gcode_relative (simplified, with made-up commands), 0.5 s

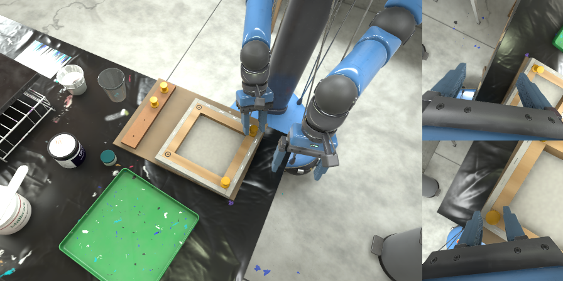R 416 -194 54, 45 15 -88, 31 -95 0, 39. L 580 -104 162, 32 -7 -95, -9 -100 4, 94. Camera 867 -315 836, -45 0 -89, -9 99 4

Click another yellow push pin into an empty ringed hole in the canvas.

T1 G91 G1 X0.9 Y-3.1 Z20.9 A0.0 B0.0 C-0.2 S39.4
T2 G91 G1 X-0.4 Y0.2 Z0.0
